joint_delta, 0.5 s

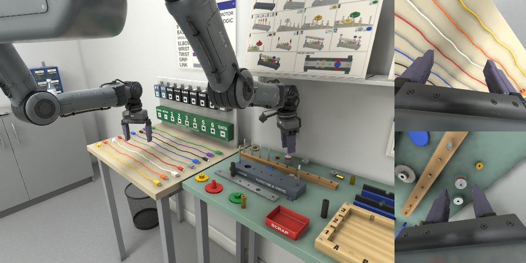R joints 24 12 20 54 13 -76 37, 524 -509 852, 4 -12 -99, 95 30 0, 43. L joints 11 -4 -17 80 2 -92 16, 480 108 876, 0 0 -100, 0 100 0, 94. Torso joints 588. Base. Camera -409 -407 1261, 90 25 -35, 25 -97 -5

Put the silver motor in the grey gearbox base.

R522501506417490564506500 B500500500
